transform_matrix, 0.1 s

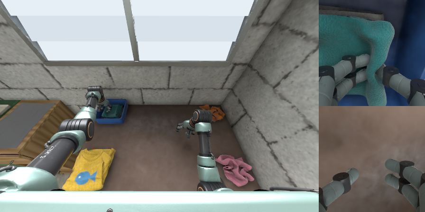R 458 -160 84, 14 21 -97, 32 91 24, 36, tips 0 -27 145, 12 26 147, -12 26 146. L 660 431 65, 14 13 -98, -1 99 13, 3, tips 0 11 143, 12 -9 144, -12 -10 145. Base. Head 0 50. Camera 131 1 748, 64 0 -77, 0 -100 0
right matrix: -0.937 0.321 0.138 0.458 0.345 0.915 0.210 -0.160 -0.058 0.244 -0.968 0.084; gripper: 0.036; thumb: 0.000 -0.027 0.145; index: 0.012 0.026 0.147; middle: -0.012 0.026 0.146
left matrix: -0.990 -0.007 0.140 0.660 0.012 0.991 0.133 0.431 -0.139 0.134 -0.981 0.065; gripper: 0.003; thumb: 0.000 0.011 0.143; index: 0.012 -0.009 0.144; middle: -0.012 -0.010 0.145
base: 0.000 0.000 0.000
head: 0.001 0.874

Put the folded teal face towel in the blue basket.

right matrix: -0.937 0.322 0.137 0.459 0.345 0.915 0.210 -0.160 -0.058 0.244 -0.968 0.084
left matrix: -0.990 -0.007 0.141 0.659 0.012 0.990 0.137 0.432 -0.141 0.137 -0.980 0.064; gripper: 0.000; thumb: 0.000 -0.015 0.128; index: 0.012 0.010 0.135; middle: -0.012 0.010 0.135
head: 0.001 0.872
